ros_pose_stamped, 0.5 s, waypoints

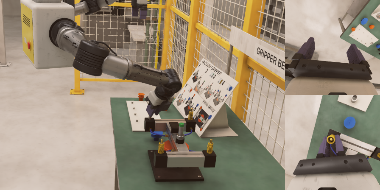R 293 -526 171, -9 50 -86, 99 17 -1, 19. L 596 245 428, 0 0 -100, 0 -100 0, 94. Camera -401 -1733 740, 44 83 -34, 89 -45 6
right_pose: {position: {x: 0.2934, y: -0.5257, z: 0.1706}, orientation: {x: -0.623, y: -0.737, z: -0.166, w: 0.202}}
right_gripper: {position: 0.0185}
left_pose: {position: {x: 0.5962, y: 0.2449, z: 0.4284}, orientation: {x: -1.000, y: 0.000, z: 0.000, w: 0.000}}
left_gripper: {position: 0.0940}

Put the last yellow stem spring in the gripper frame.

right_pose: {position: {x: 0.2936, y: -0.5255, z: 0.1501}, orientation: {x: -0.623, y: -0.737, z: -0.166, w: 0.201}}
right_gripper: {position: 0.0325}
left_pose: {position: {x: 0.5963, y: 0.2449, z: 0.4287}, orientation: {x: -1.000, y: 0.000, z: 0.000, w: 0.000}}
